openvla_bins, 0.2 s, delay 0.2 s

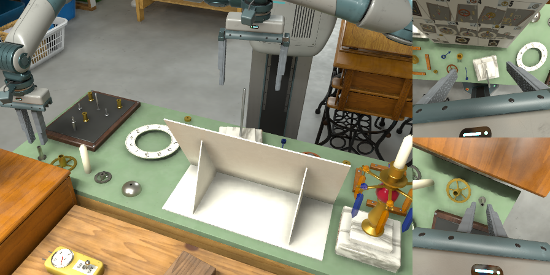R -496 4 1152, -2 79 61, -99 -11 12, 28. L 109 -140 980, -1 79 61, -99 -11 12, 128. Base. Camera 788, 1 -79 -61

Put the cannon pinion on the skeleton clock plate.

128 136 133 128 128 128 55 128 128 128 128 128 128 255 128 128 128
